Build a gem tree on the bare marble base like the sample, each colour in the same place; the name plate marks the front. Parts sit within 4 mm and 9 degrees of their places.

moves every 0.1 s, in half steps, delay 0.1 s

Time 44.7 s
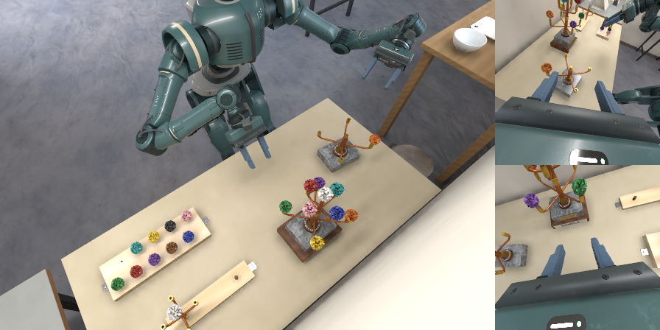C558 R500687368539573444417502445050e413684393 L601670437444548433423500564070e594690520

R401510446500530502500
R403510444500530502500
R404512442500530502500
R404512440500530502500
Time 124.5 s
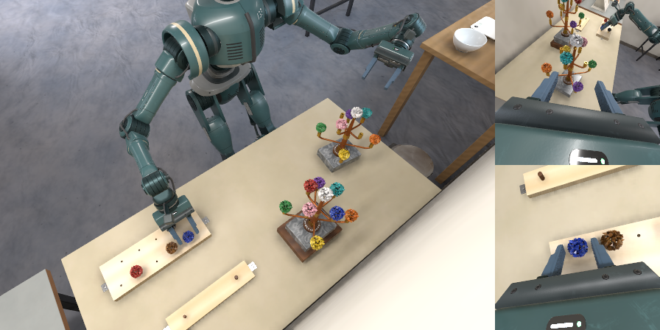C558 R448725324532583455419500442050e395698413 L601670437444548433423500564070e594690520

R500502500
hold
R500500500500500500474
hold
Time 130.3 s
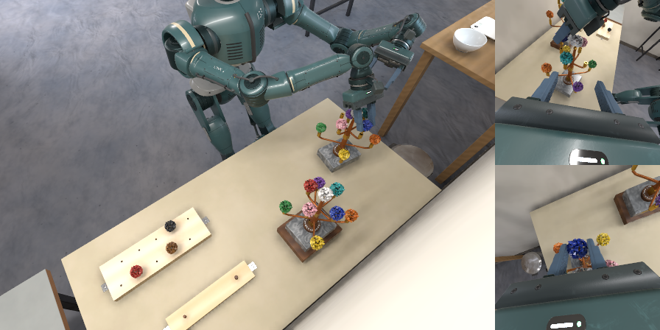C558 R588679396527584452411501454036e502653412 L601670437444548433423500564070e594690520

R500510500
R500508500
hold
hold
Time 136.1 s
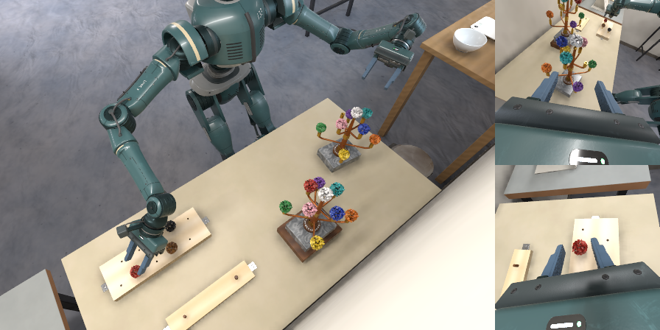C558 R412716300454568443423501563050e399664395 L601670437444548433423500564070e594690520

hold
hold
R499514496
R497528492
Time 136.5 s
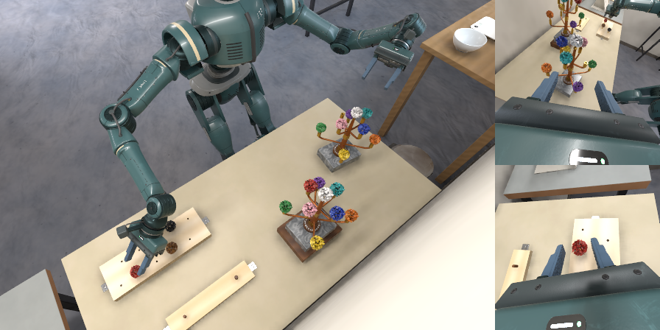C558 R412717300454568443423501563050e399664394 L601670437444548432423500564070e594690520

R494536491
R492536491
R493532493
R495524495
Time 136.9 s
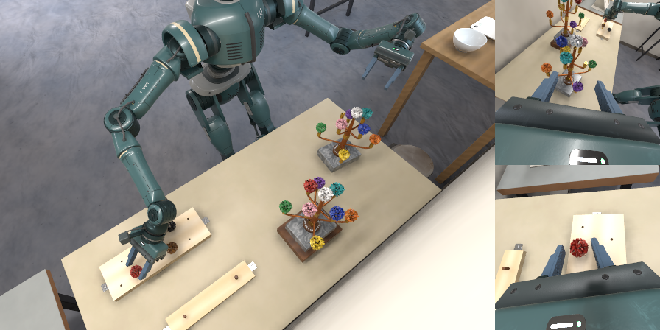C558 R410724298454568443423501563050e401667393 L601670437444548433423500564070e594690520

R497514496
R500506498
hold
hold
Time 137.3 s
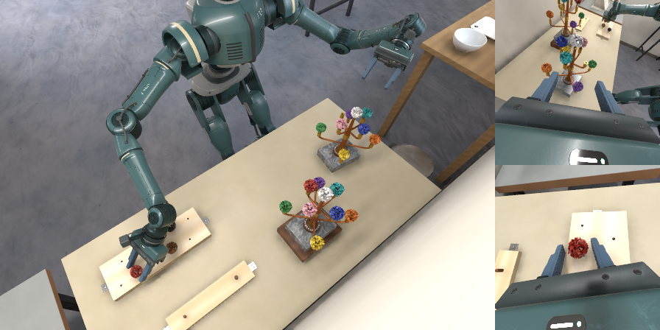C558 R410726298454568443423501563050e402668393 L601670437444548433423500564070e594690520

R500500500500500498474
hold
R500500500500500500500
hold
hold
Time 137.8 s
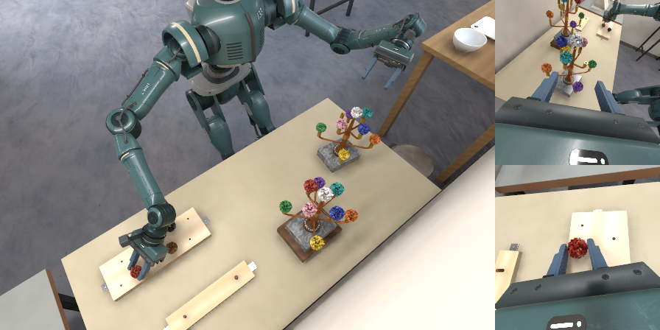C558 R410726298454568443423502563036e402668393 L601670437444548433423500564070e594690520

hold
R500494500
R500486500
R500472500
R500458500
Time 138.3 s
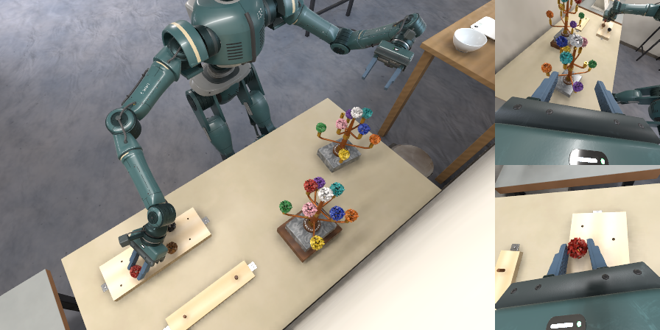C558 R410724298454568443423501563036e401667393 L601670437444548433423500564070e594690520

R510448508500496500500
R530444521500490500500
R553446535500484500500
R572454548500478500500
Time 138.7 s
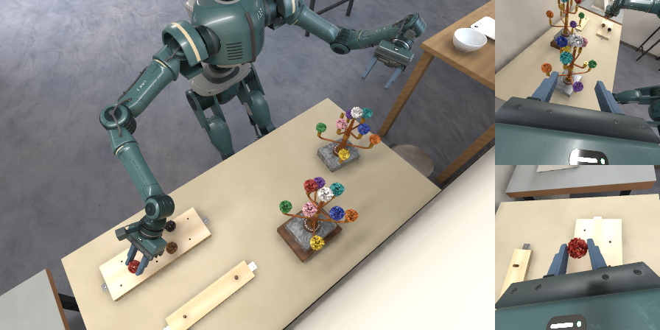C558 R414713301457568440419502559036e396663396 L601670437444548433423500564070e594690520

R581462557500474500500
R584468560500474500500
R586472560502474500500
R590474561502472500500
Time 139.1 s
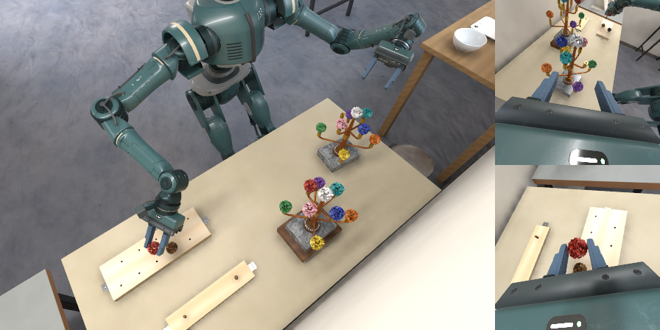C558 R432705313469568433410502543036e392660398 L601670437444548433423500564070e594690520

R590476561500472500500
R588478562500472500500e503494495
R590478561500472500500e509496492
R590478561500472500500e514502489
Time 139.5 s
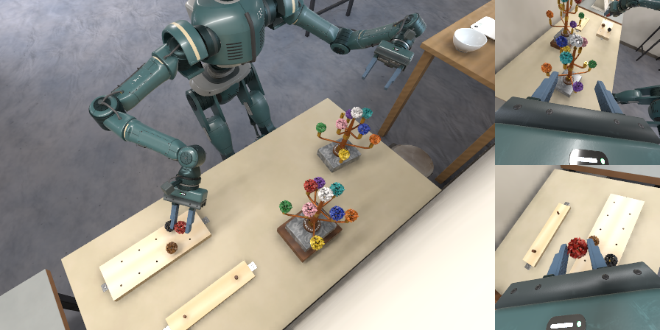C558 R451700326484568428403501523036e393659398 L601670437444548433423500564070e594690520

R588478564502472500500e524502484
R588478564502472500500e527506483
R588476562500472500500e533508480
R588478564500472500500
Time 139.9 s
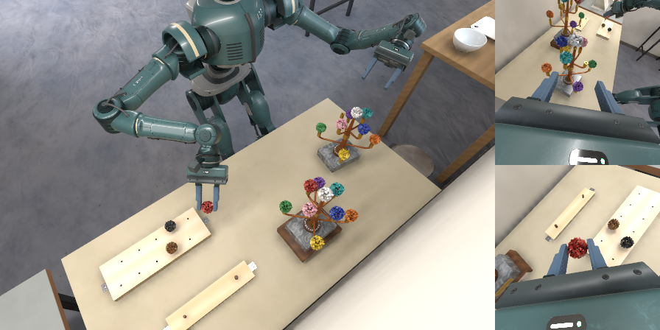C558 R471694340499568427400501502036e399660394 L601670437444548433423500564070e594689520

R588478564500472500500
R588476564500472500500
R588478564500472500500
R590476563500472500500
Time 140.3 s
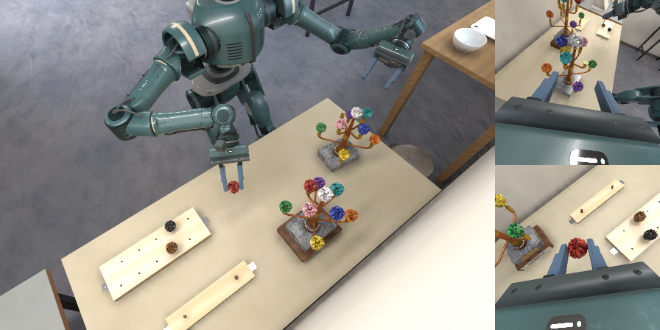C558 R490690353514568428402501482036e409662389 L601670437444548433423500564070e594690520

R588476564502472500500e569500478
R589478566502472500500e570496480
R589476566500472498500
R589476566500472498500
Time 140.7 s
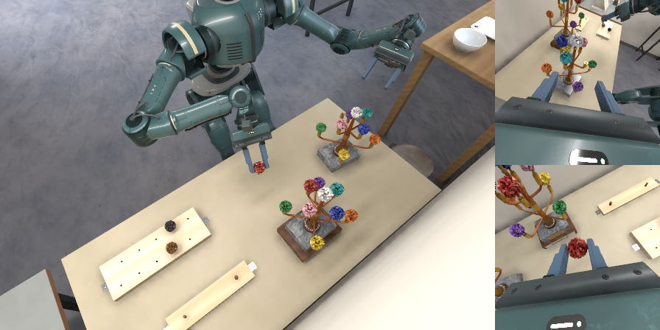C558 R509685367529568433408501462036e425662384 L601670437444548433423500564070e594689520

R587478566500472500500
R587476566500472500500
R587476566500472500500
R587476566500472500500e582486504
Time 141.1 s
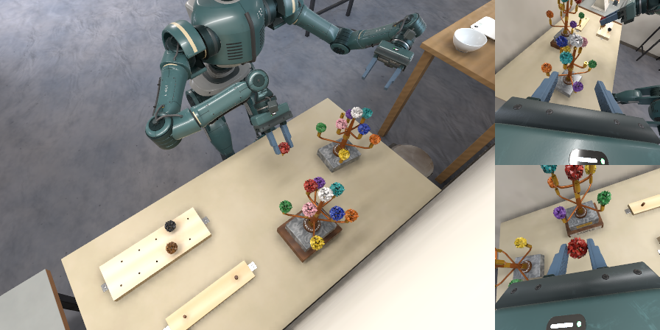C558 R528679381542568440418501443036e443662382 L601670437444548433423500564070e594689520

R587476568500472500500e581482508
R587476568500472498500e577484513
R587478568502472498500
R587480568502472500500
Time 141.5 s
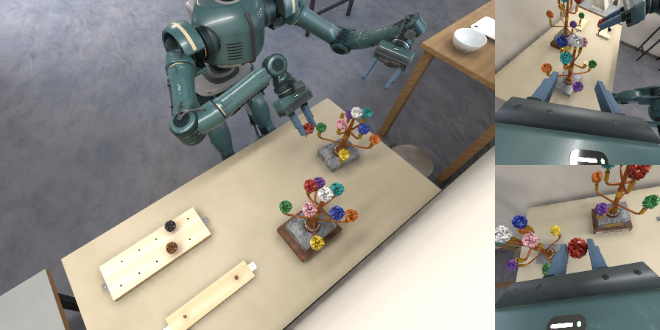C558 R547674395554568450431501428036e460658384 L601670437444548433423500564070e594689520

R587480568500472500500
R587482568500472498500
R585490568500472498500
R583502567500472500500
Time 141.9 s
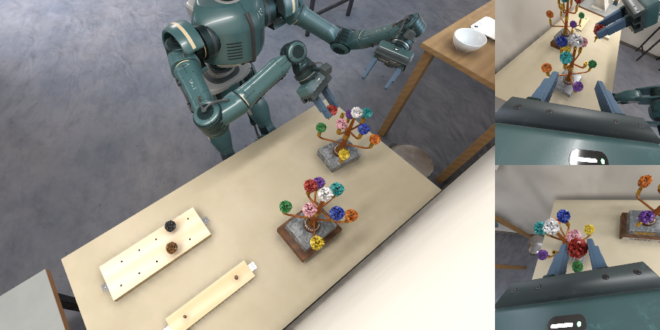C558 R567670410563568462447501415036e476656390 L601670437444548433423500564070e594689520

R564514550500478500500
R531524525
R507526505
R500520500
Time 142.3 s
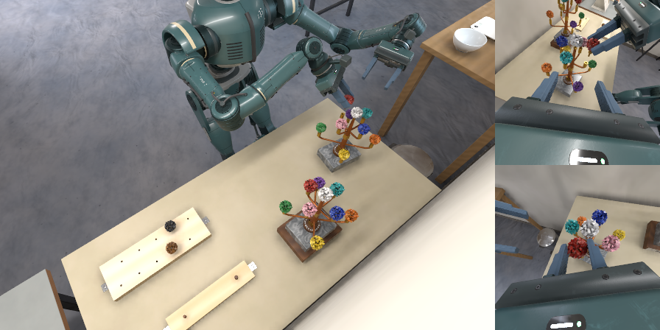C558 R578674418567568470458501409036e482658394 L601670437444548433423500564070e594689520

R500512498
hold
hold
R498502500
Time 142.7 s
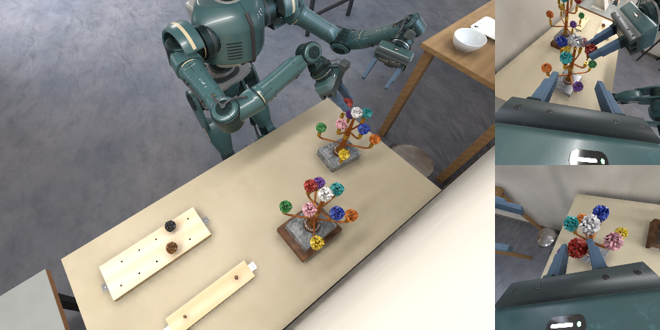C558 R578676418567568470458501409036e481659394 L601670437444548433423500564070e594689520

hold
R500500500
hold
R500502502
R498506502500498500500
R496508503
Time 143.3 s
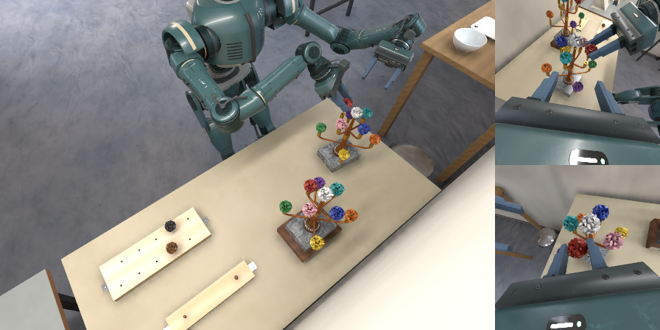C558 R577676418567568470458501409036e481660394 L601670437444548433423500564070e594689520

R498510500
R500510500
R500512500
R500510500
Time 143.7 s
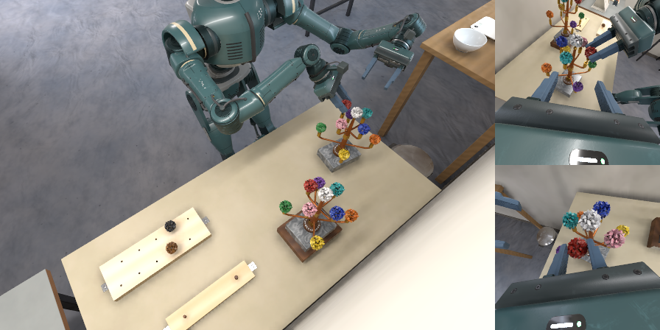C558 R577679418567568471459501409036e481661394 L601670437444548433423500564070e594689520

R500508500
R500506500
hold
hold
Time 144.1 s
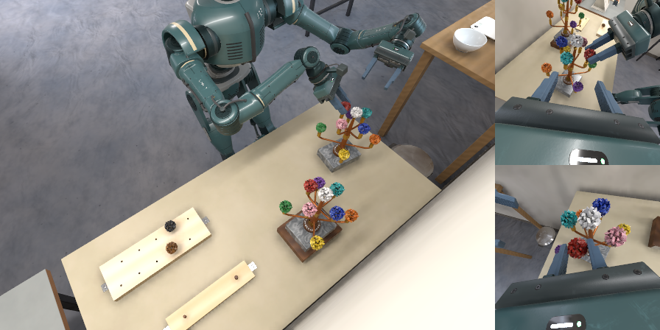C558 R577680419567568470459501409036e480662394 L601670437444548433423500564070e594689520

hold
R500504500
R500508500
R500508500
R500506500500500500510
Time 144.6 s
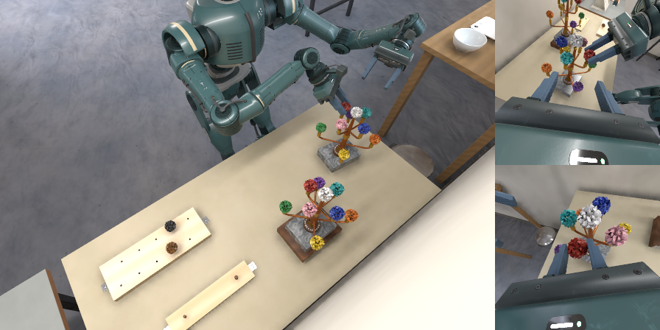C558 R577681419567568471459501409036e480662394 L601670437444548433423500564070e594689520

R500502500500500500508
hold
hold
hold
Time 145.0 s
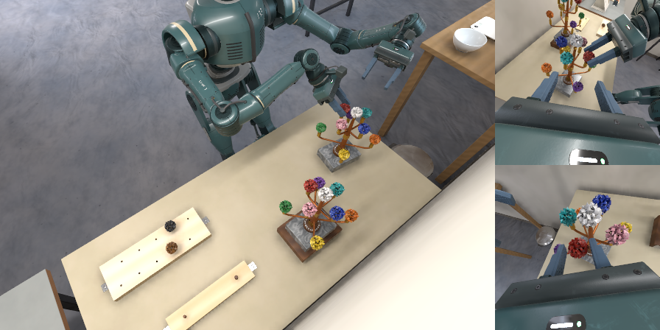C558 R577682419567568471459501409044e480662394 L601670437444548433423500564070e594689520

R494494501
R489484504
R479474510
R470466511
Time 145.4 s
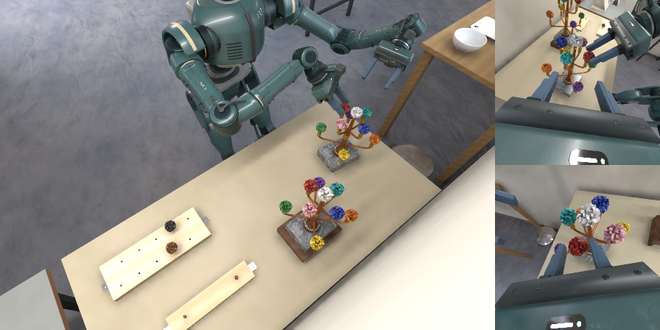C558 R575679420567568471459501409044e479661393 L601670437444548433423500564070e594689520

R458464503500500498500
R448468493
R435476479499500496500
R427480466497500496526e427496466
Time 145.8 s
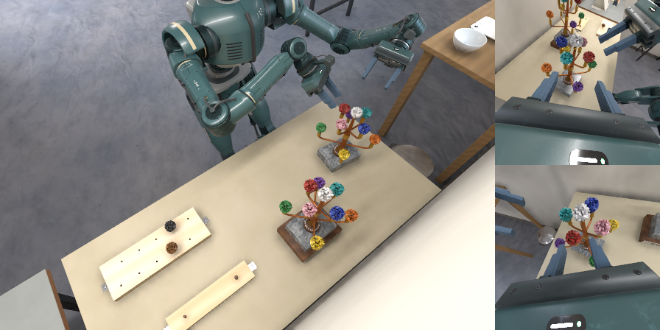C558 R563672419569566470459502409044e472659389 L602670437444548432423500564070e594690520

R424486459497500494500e415494468
R426490458497500494500e412504473
R430494460497500494500e411506479
R438496460
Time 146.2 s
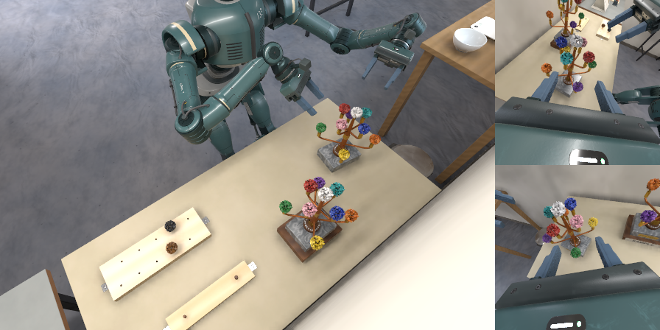C558 R547670410571563469459501409070e452659383 L601670437444548433423500564070e594690520

R454494470500500498500
R468500481500500498500
R484500489
hold
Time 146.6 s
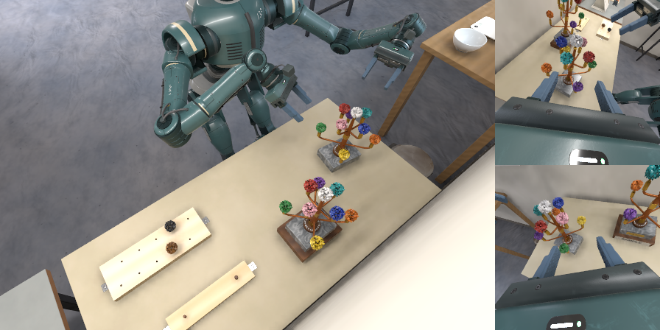C558 R539669405572561468459501409070e442660382 L601670437444548433423500564070e594690520

hold
hold
hold
hold
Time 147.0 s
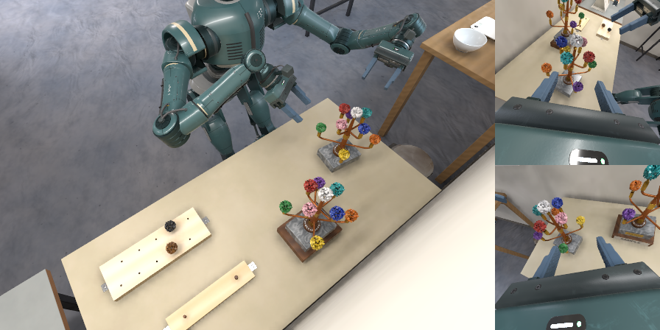C558 R539669405572561468459501409070e442660382 L601670437444548433423500564070e594690520

hold
hold
hold
hold
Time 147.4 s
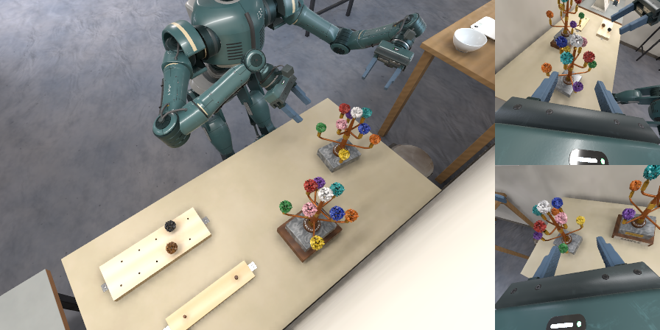C558 R540669405572561468459501409070e442660382 L601670437444548433423500564070e594690520

done
